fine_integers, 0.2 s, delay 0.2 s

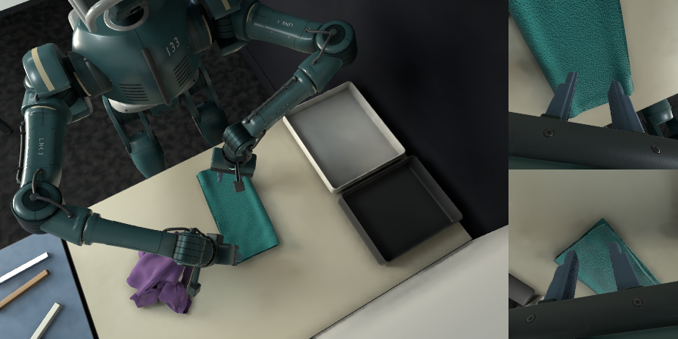R 552 -38 844, 7 33 -94, -56 -77 -31, 37. L 363 58 855, -3 -20 -98, -56 -81 18, 38. Base. Camera 747 -44 1807, -36 17 -92, 47 88 -2
55195,-3808,84400,-26676,8420,414,3713,36268,5787,85469,28064,-8647,493,3838,0,0,0

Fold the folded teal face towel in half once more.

55209,-3563,84019,-25946,11949,1502,3713,40811,7667,85538,26643,-12265,599,3838,-15,-3,0
